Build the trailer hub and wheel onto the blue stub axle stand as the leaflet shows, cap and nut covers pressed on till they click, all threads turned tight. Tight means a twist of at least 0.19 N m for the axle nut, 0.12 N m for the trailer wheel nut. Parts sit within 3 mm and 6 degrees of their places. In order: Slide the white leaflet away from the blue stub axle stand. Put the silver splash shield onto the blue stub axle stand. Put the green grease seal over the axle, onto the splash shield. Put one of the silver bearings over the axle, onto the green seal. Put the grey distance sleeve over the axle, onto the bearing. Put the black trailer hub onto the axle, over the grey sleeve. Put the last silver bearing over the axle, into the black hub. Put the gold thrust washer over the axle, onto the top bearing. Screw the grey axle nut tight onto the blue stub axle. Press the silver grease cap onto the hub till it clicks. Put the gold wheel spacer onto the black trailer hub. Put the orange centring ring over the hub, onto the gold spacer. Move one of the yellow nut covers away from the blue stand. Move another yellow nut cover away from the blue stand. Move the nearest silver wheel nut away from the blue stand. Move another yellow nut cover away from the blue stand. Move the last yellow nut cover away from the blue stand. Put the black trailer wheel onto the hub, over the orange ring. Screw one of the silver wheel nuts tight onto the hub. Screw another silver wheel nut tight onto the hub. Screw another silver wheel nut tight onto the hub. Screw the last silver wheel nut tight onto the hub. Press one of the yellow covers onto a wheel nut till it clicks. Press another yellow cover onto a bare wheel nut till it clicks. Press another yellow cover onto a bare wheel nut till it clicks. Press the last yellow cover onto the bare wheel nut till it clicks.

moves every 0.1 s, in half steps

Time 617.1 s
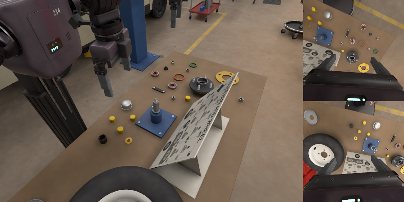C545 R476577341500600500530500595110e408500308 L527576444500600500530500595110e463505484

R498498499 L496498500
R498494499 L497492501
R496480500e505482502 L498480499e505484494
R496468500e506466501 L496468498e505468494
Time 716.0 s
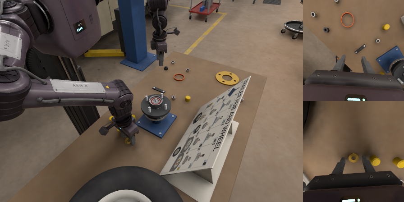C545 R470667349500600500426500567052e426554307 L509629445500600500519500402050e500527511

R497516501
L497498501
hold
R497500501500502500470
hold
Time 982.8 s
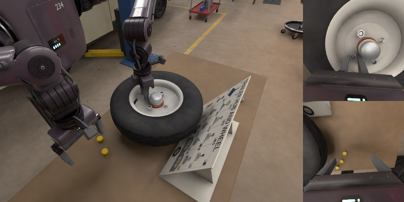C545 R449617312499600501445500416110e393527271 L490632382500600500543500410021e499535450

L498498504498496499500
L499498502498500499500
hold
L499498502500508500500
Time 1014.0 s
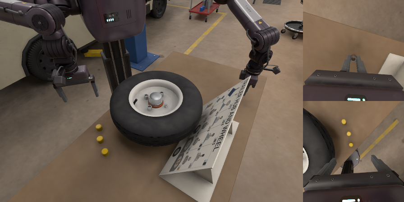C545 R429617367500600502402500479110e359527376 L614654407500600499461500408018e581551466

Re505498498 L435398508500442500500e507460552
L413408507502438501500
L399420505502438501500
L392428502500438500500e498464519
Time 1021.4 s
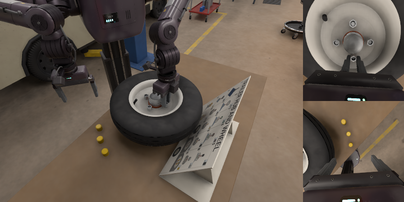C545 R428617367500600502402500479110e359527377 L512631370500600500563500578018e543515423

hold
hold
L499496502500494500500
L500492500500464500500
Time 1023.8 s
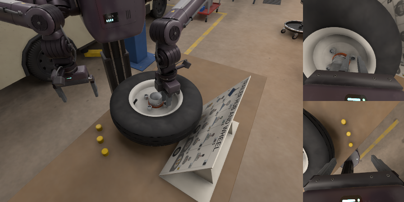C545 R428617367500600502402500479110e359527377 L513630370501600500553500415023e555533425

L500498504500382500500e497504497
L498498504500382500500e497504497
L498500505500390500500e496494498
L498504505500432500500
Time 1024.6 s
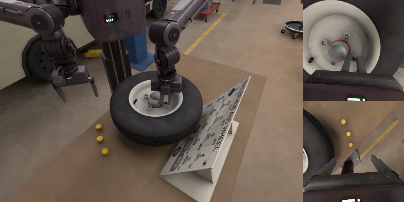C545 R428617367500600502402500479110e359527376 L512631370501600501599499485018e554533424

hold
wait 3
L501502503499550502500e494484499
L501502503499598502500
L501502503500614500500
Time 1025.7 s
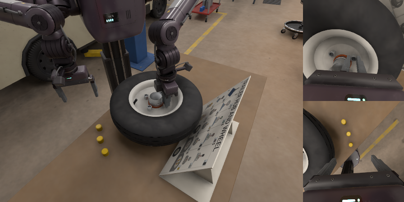C545 R429617367500600502402500479110e359527376 L513631370501600500530500405018e549524424

L498502504500616500500
L498502504500616500500e490490498
L498502504500616500500e501504498
L498502505500616500500e503506499
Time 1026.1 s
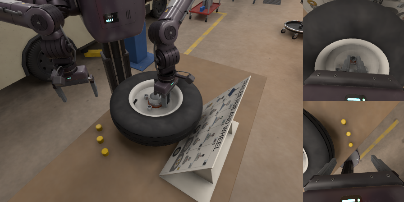C545 R428617367500600502402500479110e359527377 L513631370501600499438500422018e547520424

L498502505502618501500e501504498
L498502505502618501500e500508496
L499502506502616501500e499502497
L499502506502616501500e496498498
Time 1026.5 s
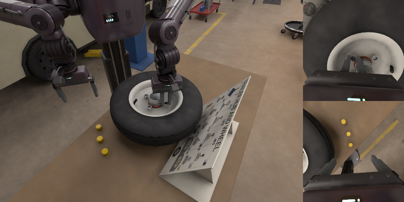C545 R428617367500600502402500479110e359527377 L512631370500600499400500498018e547520424

L499502506500616500500e501506498
L499502506500616500500e500510496
L500502504502616501500e497504497
L500502504502616501500e498506495
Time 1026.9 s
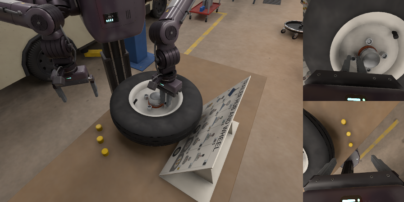C545 R428617367500600502402500479110e359527377 L512631370499600499434500575018e547520424

L500502504500618500500e495502496
L500502504500618500500e494500495
L500502504500616500500e497506497
L501502503500614500500
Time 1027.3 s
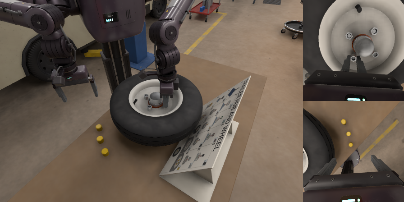C545 R428617367500600502402500479110e359527376 L512631370499600500516500599018e547520424

L501500503500606500510
L501500503501568498505
hold
L501500503500504500500
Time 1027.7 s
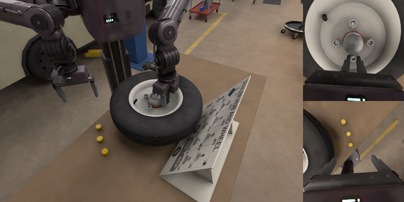C545 R428617367500600502402500479110e359527377 L512631370500600501563499578019e544517423

hold
hold
L501498503500492500500
L501494503500464500500
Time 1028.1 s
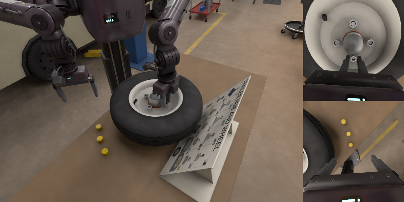C545 R428617367500600502402500479110e359527377 L512632370500600501561499579023e544517423

L501492503500430500500
L504494500498404499500
L506498501500390500500
L504498500500384500500
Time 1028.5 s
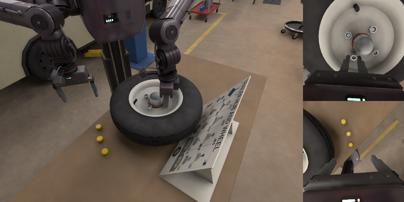C545 R428617367500600502402500479110e359527377 L513631370500600501499499600023e549522424

L501498503500382500500
L499498502498382499500
L501500503498382499500
L500500504500384500500
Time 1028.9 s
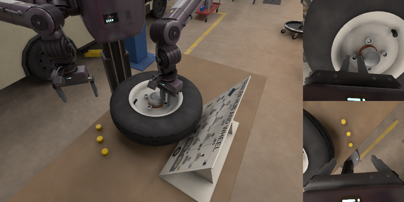C545 R428617367500600502402500479110e359527377 L513630369500600500421500561023e553530424

L501500503500384500500
L501498503500382500500e505522498
L501498503498382499500e499504497
L501498503498382499500e497504497
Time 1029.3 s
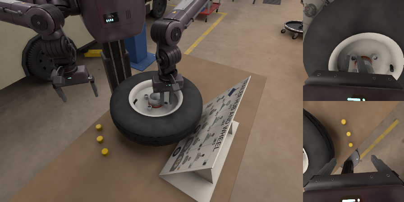C545 R428617367500600502402500479110e359526377 L513630369500600499403500477023e555534425

L501500503500382500500e495502496
L501500503500384500500e494500495
L501498503500384500500e494500495
L501498503500382500500e495502496
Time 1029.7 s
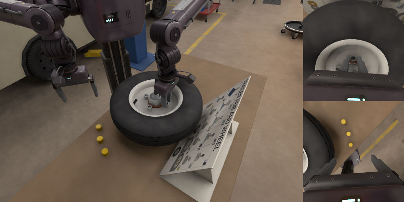C545 R428617367500600502402500479110e359527377 L513631369500600500456500410023e555534424

L501498503500382500500e495502496
L500498504500382500500e494500495
L500498504498382499500e495502496
L500500504498382499500e496496498
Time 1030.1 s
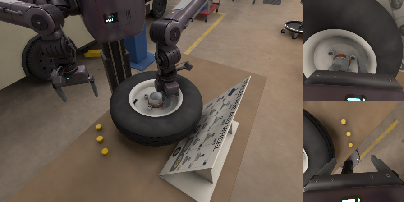C545 R428617367500600502402500479110e359527377 L513630369501600500543500410023e555534424

L500500504500382500500
L498498504500382500500e497502497
L498500505500392500500
L498504505500432500500e499508497
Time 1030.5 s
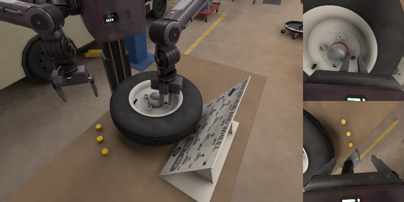C545 R428617367500600502402500479110e359526376 L513630370501600501597499474023e555535424

L500508504499476502486
hold
L500502504
hold
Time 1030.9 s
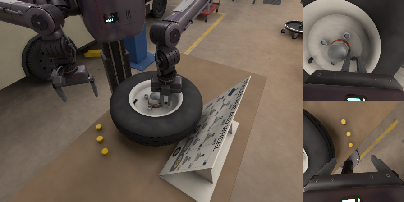C545 R428617367500600502402500479110e359527377 L512632370500600500599500485018e555535424

hold
hold
L500500504500548500500
L500500504500596500500
L501500503500614500500e483468494
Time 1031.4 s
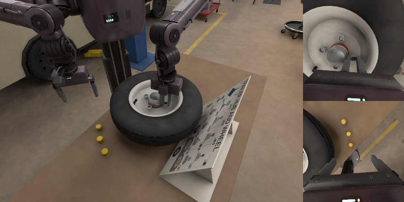C545 R428617367500600502402500479110e359527377 L512632370500600500587500451018e554534424

L501500503500614500500
L501500503500614500500
L501500503500616500500
L501500503498616499500e478470495
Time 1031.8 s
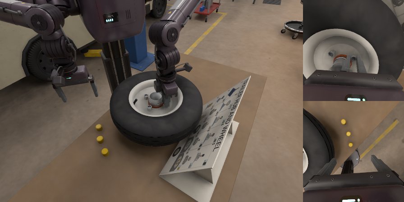C545 R428617367500600502402500479110e359527376 L512632370500600500530500404018e551527424

L499500502498614499500
L499500502500614500500
L501500503500616500500e488488497
L501500503500616500500e496494500
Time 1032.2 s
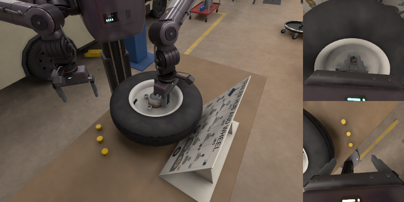C545 R428617367500600502402500479110e359526376 L512632370500600500437500423018e547521423

L501500503500614500500e496498498
L499500502500614500500e499504497
L499500502500614500500e501506498
L499500502499614502500e501506498
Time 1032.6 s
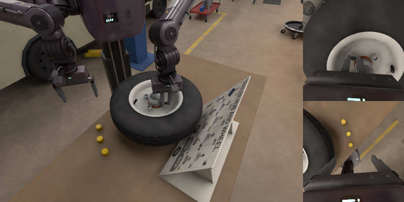C545 R428617367500600502402500479110e359527376 L512632370500600500400500498018e547521423

L499500502499616502500e501504498
L499500502500616500500e501506498
L498500504500614500500
L498500504499614502500e496500498
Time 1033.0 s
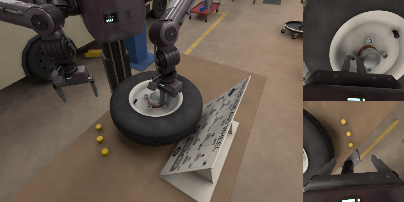C545 R428617367500600502402500479110e359527377 L512632370500600500434500576018e547520423

L498500504500616500500e503508497
L498500504500616500500e500506496
L500500504501614503500e497504497
L498500504502614501500
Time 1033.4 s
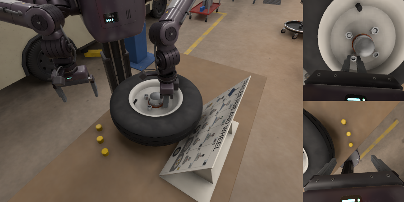C545 R428617367500600502402500479110e359527377 L512632370500600500516500599018e547521423

L500500504500608500510
L500500504500568500505
hold
hold
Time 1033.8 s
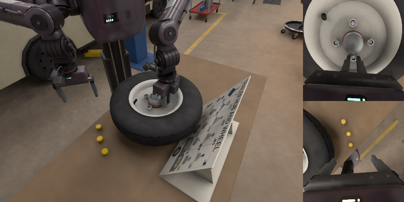C545 R428617367500600502402500479110e359527377 L512632370500600500563500578019e544517423

hold
hold
L502498501500496500500
L502494501500482500500
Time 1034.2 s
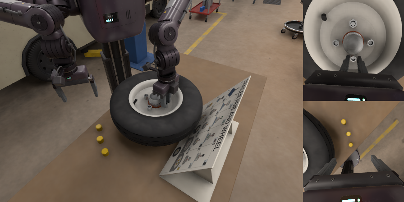C545 R428617367500600502402500479110e359527377 L512632370500600501562500579023e544517423

L501488503500460500500
L504490502500426500500
L504496500500398500500
L504500500500386500500
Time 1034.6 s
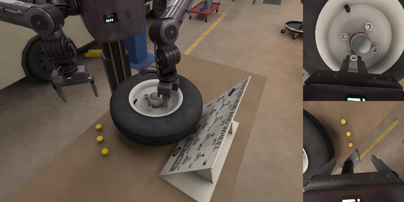C545 R428617367500600502402500479110e359527377 L513630370500600501514499599023e548521424

L502500501498382499500
L501500503498382499500
L500498504500382500500
L501498503500382500500
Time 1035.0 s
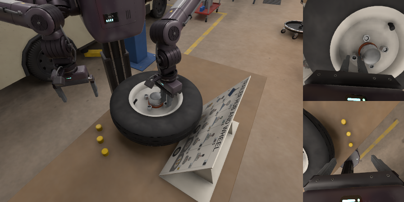C545 R428617367500600502402500479110e359527377 L513631370499600500431500573023e553529424

L501500503498384499500
L501500503498384499500
L500500504500382500500e503520497
L500500504500382500500e497502497
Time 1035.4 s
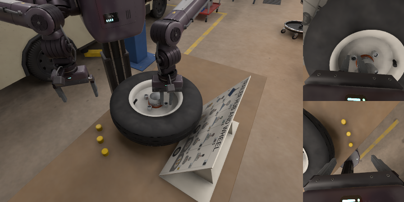C545 R428617367500600502402500479110e359527377 L513631370500600500400500492023e555535425

L501498503500382500500e495502496
L501498503500384500500e498500499
L501498503498382499500e496496498
L501498503498382499500e495502496
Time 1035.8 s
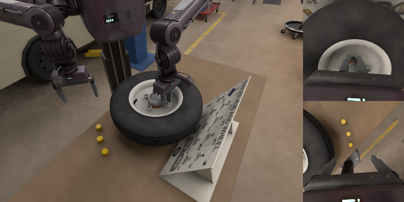C545 R428617367500600502402500479110e359527377 L513631370501600500443500418023e555534425

L501498503500382500500e495498496
L506500507500384500500e502502501
L507500510500392500500e505498504
L507508510500432500500e498498499
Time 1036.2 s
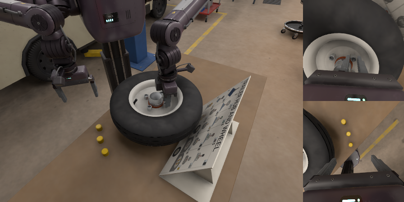C545 R428617367500600502402500479110e359527377 L514631370501600500526500403023e555534425

L502512505500476500486
L500510504
L501502503
hold
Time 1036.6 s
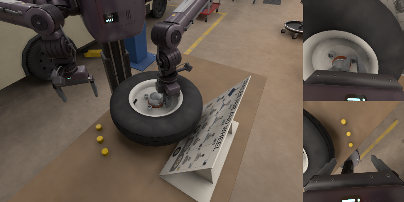C545 R428617367500600502402500479110e359527377 L514633371501600500536500407018e555534425

hold
hold
L502498501500544500500
L501498498500588500500
L501498498500604500500e483472494
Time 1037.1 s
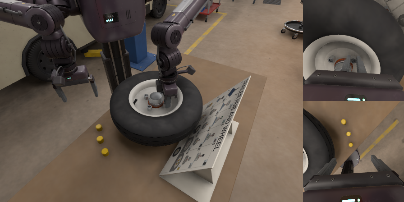C545 R428617367500600502402500479110e359527377 L514633370501600500504500400018e554532424

L499498497500606500500
L499498497500606500500
L496498498500606500500e479474493
L496498498500604500500
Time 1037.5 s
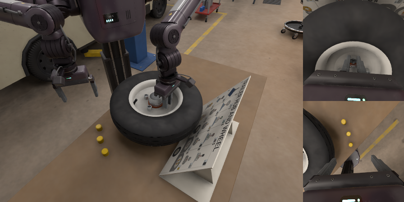C545 R428617367500600502402500479110e359527377 L514633369501600500431500428018e550526423

L494498499500604500500
L494498499500606500500
L495498502500598500510e486488496
L497498503500560500507
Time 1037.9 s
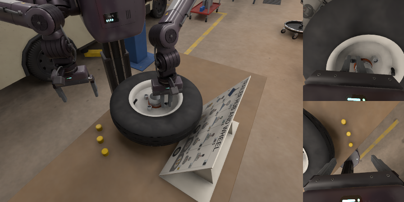C545 R428617367500600502402500479110e359527377 L512633368500600499400500497018e546522422

L499498502500522500500
hold
hold
hold
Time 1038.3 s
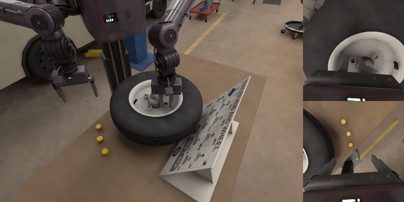C545 R428617367500600502402500479110e359527377 L512633368500600499400500507025e546521422

L500498504499492502500
L505498504499452502500
L507500503500412500500
L509500504500394500500
